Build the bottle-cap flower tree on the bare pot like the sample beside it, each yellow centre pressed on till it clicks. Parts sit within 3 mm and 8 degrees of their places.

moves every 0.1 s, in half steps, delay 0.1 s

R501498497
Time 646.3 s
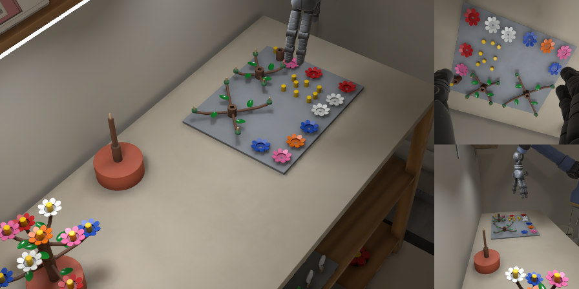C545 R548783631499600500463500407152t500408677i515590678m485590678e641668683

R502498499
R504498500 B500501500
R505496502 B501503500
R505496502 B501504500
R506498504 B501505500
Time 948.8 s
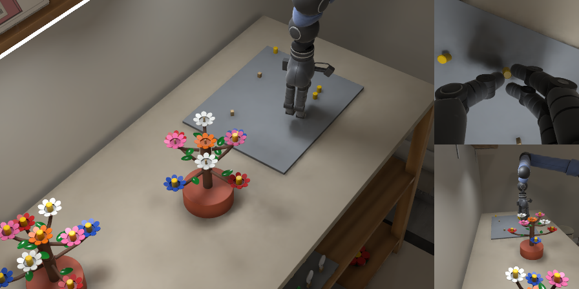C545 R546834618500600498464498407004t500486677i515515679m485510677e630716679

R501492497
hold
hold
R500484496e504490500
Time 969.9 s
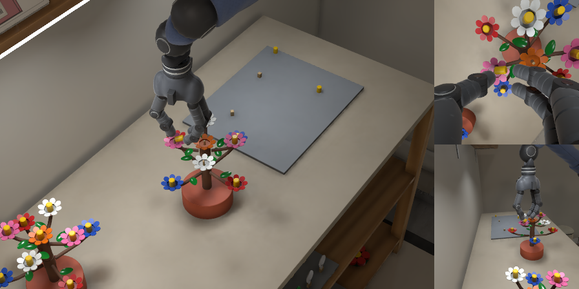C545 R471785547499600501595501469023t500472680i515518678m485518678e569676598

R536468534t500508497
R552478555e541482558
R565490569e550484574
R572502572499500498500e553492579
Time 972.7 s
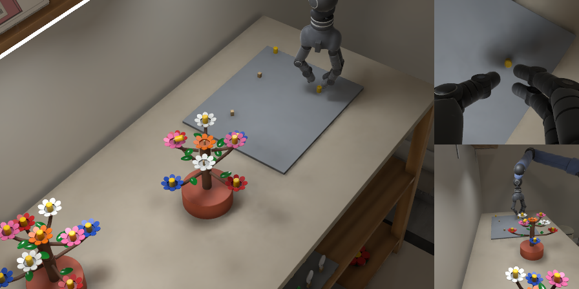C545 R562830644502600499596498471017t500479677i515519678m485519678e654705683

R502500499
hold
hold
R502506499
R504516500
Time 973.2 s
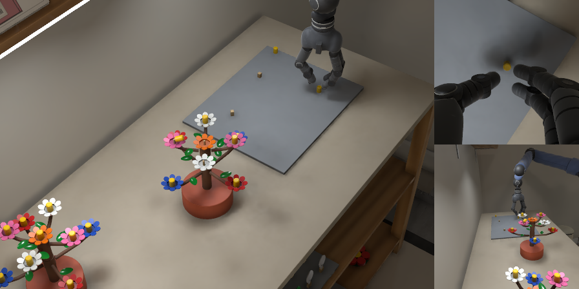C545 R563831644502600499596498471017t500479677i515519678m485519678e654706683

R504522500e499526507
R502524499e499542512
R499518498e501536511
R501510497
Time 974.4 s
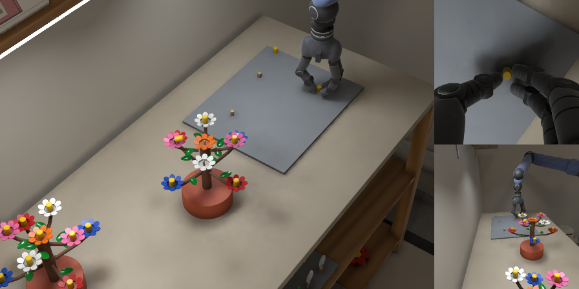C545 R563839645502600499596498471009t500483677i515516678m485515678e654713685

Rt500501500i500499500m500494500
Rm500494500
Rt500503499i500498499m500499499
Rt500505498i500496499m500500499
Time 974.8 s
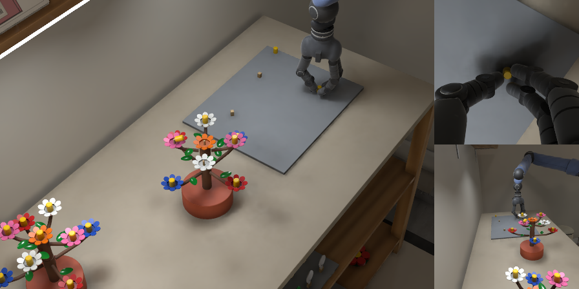C545 R563838645502600499596498471005t500485677i515515679m485509678e654713685

hold
R501492497
R501484497t500503499
R501478497
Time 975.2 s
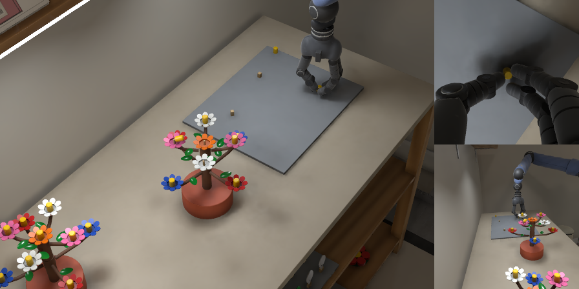C545 R563838645502600499596498471003t500487677i515515679m485510677e654713685

R503474496
R503474496
R501474497
R500482500
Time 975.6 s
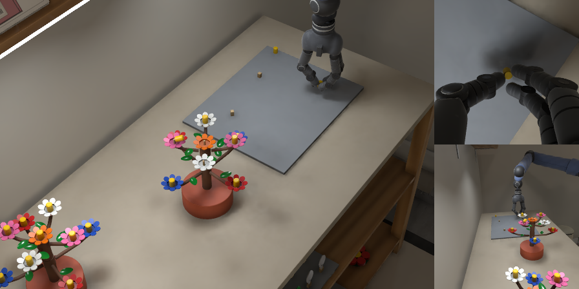C545 R563833645502600499596498471003t500487677i515515679m485510677e655712685

hold
hold
hold
R500482496
R498464492
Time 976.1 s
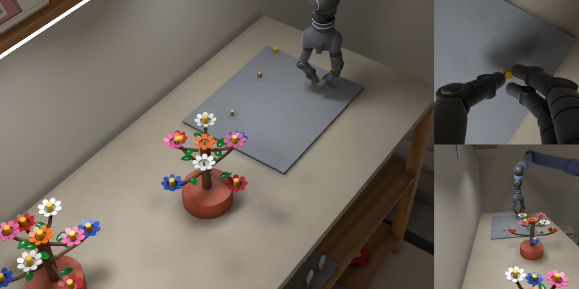C545 R563832645502600499596498471003t500487677i515515679m485510677e656711685

R491442480500496500500e496472491
R483428468500492500500e483458483
R473422451502484499500
R466424437502476499500
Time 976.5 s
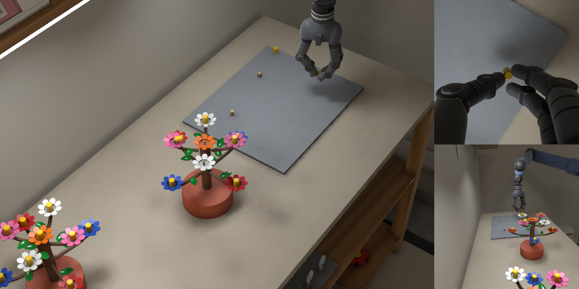C545 R561820641501600499596499474003t500487677i515516679m485510677e655704683

R457428427499468498500
R456436426499464498500e441452464
R455444422500462500500e441452459
R453448418500462500500e438456458
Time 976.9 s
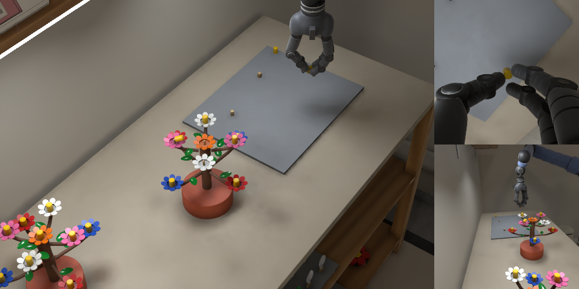C545 R552805627502600500600498496003t500487677i515516679m485510677e643693676

R452452417498462501500e438456452
R452456417498462501500e442436439
R452458417500464500500e443438434
R451458415500464500500e440454438
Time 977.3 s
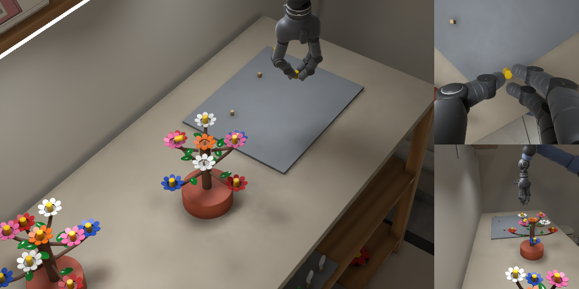C545 R541795609502600501597498525003t500487677i515516679m485510677e628680663

R448464414498462501500e440468442
R448468414498462501500e441474444
R450470413498462501500e439478440
R449470411498462501500e442478437
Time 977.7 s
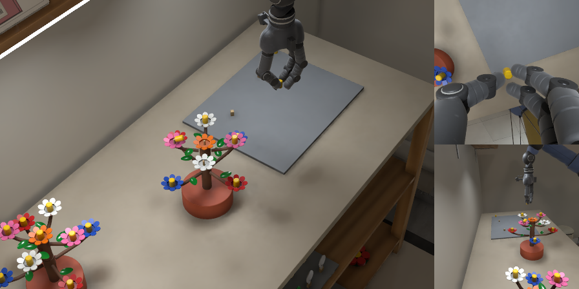C545 R529787591502600502586498552003t500487677i515516679m485510677e614670648

R450472413500464500500
R449474411500464500500
R447478410498462501500
R448482412498462501500e449488429
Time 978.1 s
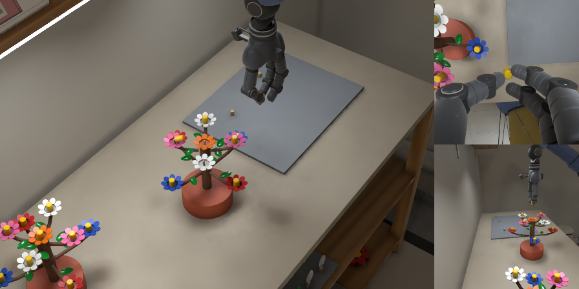C545 R517781571502600502567497574003t500487677i515516679m485510677e601665632

R449484409499464503500e448486423
R448486407499464503500e447492421
R445492407498468501500e446500417
R445500406500476500500
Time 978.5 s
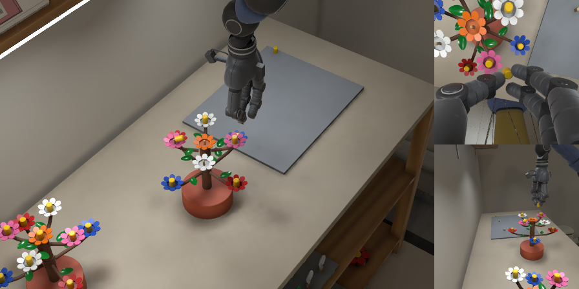C545 R505778552501600502544498590003t500487677i515516679m485510677e589662614

R451508415501486502500
R458514425499492503500
R471516447
R483514468
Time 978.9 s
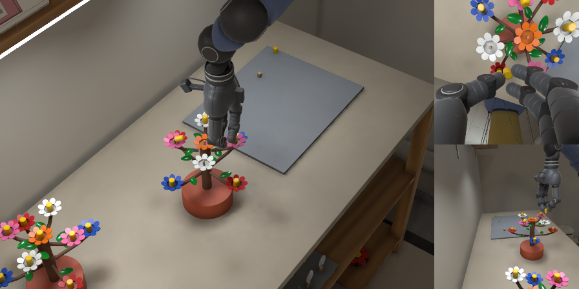C545 R494780533501600502531497595003t500487677i515516679m485510677e578664597

R493508486
hold
hold
hold
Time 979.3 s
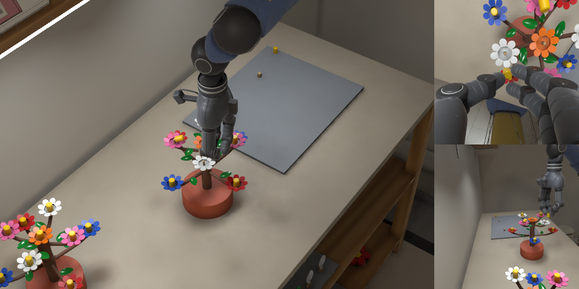C545 R491782529501600502531498595003t500487677i515516679m485510677e575665594

R490500498
R478502499
R474508501
R474510501
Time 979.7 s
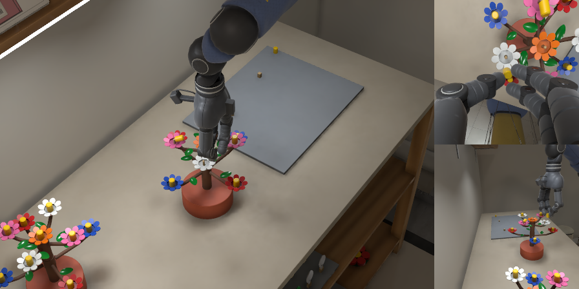C545 R489783530501600502531498595003t500487677i515516679m485510677e574666592

R485512501
R495510498
R501508497
R503506496
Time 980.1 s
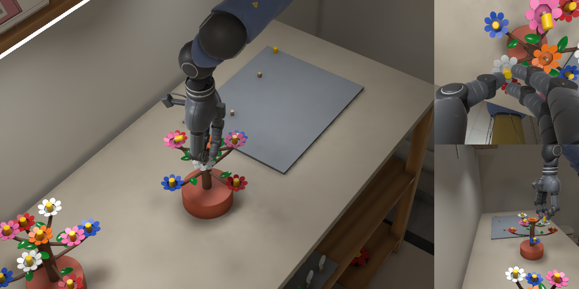C545 R485786530501600502531498595003t500487677i515516679m485510677e572669591

R501508497
R501506497
R501502497
hold
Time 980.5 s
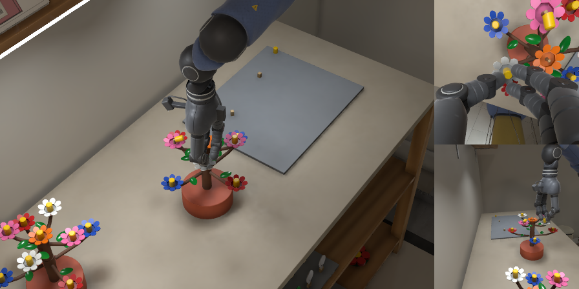C545 R485788530501600502531498595003t500487677i515516679m485510677e571670591

hold
Rt500501500i500497499
Rt500501500i500499500
Rt500498500i500502500m500502500
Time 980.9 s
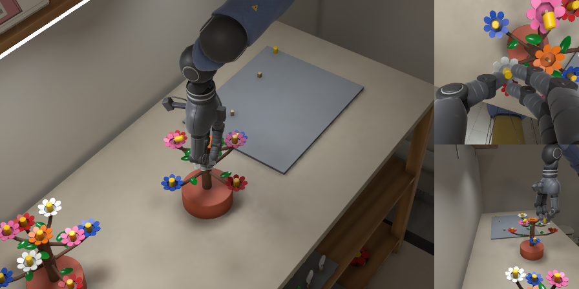C545 R485788530500600502531498595003t500487677i515516679m485510677e571670591

Rt500497500i500503500m500503500
Rt500496500i500504500m500505500
Rt500496500i500504500
Ri500501499m500504500
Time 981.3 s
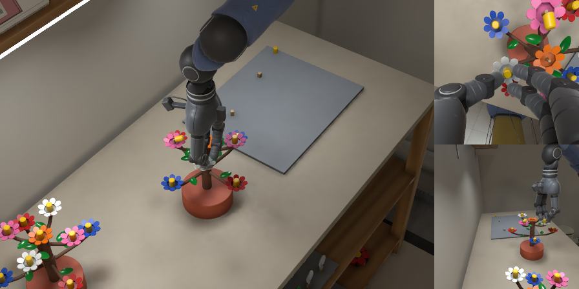C545 R485788530500600502531498595007t500484677i515518679m485512677e571670591

Ri500499499m500503501
R502494499i500498499
R502484504498500501500
R502478514m500501500
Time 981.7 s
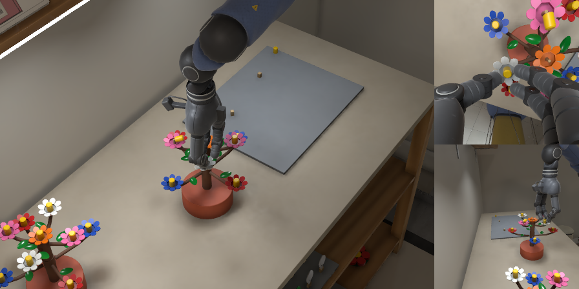C545 R485788530500600502531498595014t500481677i515519678m485516678e571670592

R502484528496500502500i500499500
R501496526
R500508513498500501500
R501512502
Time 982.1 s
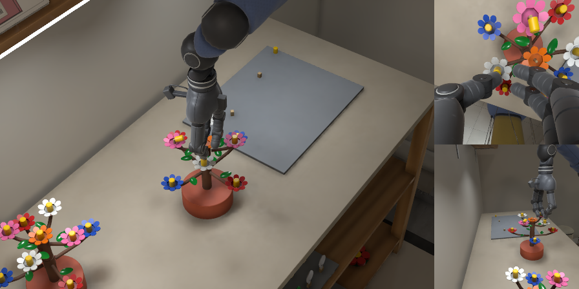C545 R485785535499600500531501595014t500481677i515518678m485517678e574669597

R501512497
R504512498
R504516500
R503520501
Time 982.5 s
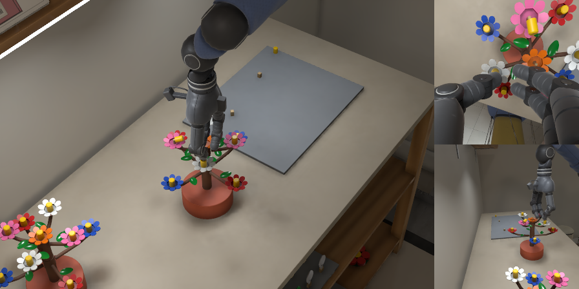C545 R485787536499600499531501595013t500482676i515518678m485517678e573670598

R503524501
R504526503
hold
hold
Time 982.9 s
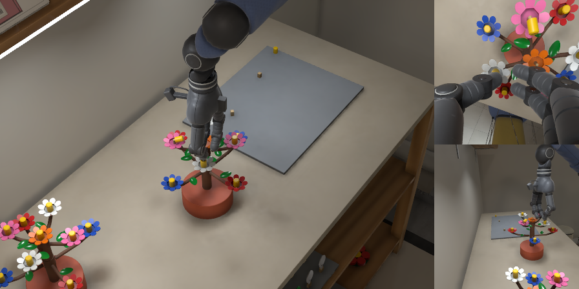C545 R485787536498600497531503595013t500482675i515518678m485517678e573671600

Rt500499502
hold
hold
R503514501t500500502
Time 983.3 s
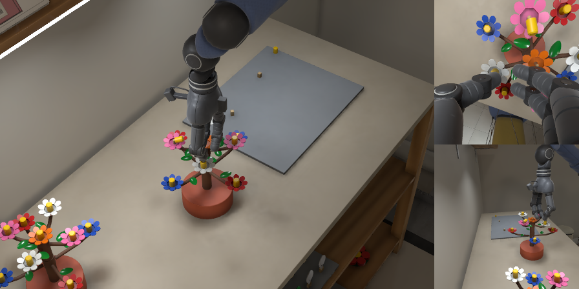C545 R485788536498600497531503595014t500480676i515518678m485517678e573672600

R504508498
R504500498
R504492498t500499501i500501500m500502500
R503480496504500498500
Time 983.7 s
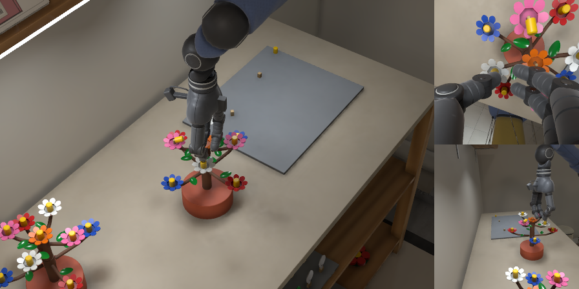C545 R485787536499600498531503595014t500480677i515518678m485517678e573671600

R504470498e506480484
R509460515t500499500
R516456539t500500499
R524466566500502500500
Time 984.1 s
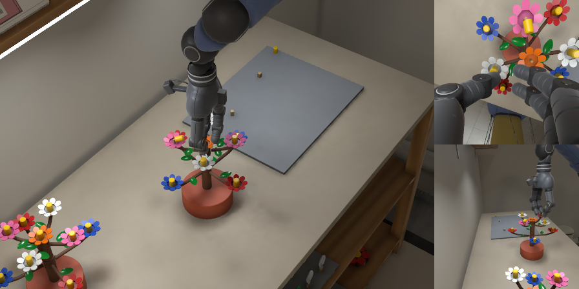C545 R485782538499600499531501595016t500480678i515519678m485519678e576666599

R530480588500504500500
R533490599502508499500
R535498598502510499500
R535506598502512499500e541504565
